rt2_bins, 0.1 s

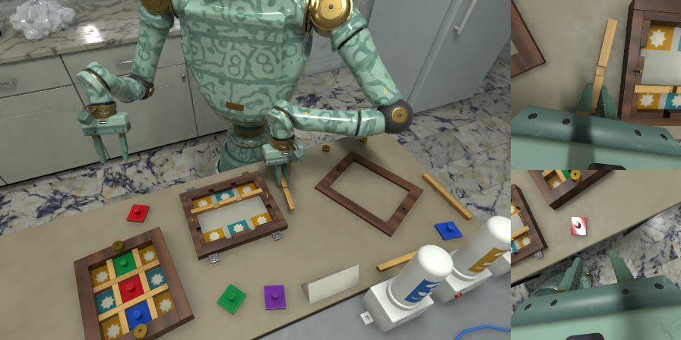R 440 -259 133, 39 16 -91, 42 -91 2, 50. L 299 200 31, 23 12 -96, 47 -88 0, 13. Base. Camera 919 288 761, -65 -18 -74, -28 96 1

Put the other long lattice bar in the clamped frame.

0 128 128 128 128 128 128 139 135 125 139 128 128 120 255 128 128 128
